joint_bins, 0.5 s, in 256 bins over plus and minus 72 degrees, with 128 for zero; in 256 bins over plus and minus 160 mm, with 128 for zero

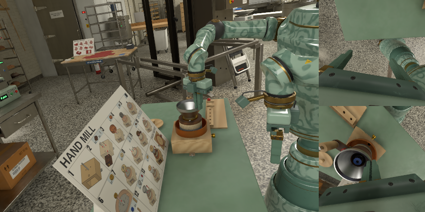R joints 104 8 -104 80 -109 95 -3, 490 -2 199, 1 -1 -100, -70 72 -2, 3. L joints 116 79 -111 133 126 -106 64, 335 331 219, 0 0 -100, -39 -92 0, 108. Torso joints 378. Base. Camera 582 825 598, 8 -91 -41, -99 -2 -14

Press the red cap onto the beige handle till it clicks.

128 128 128 128 128 128 128 38 128 128 128 128 128 128 128 251 128 128 128 128
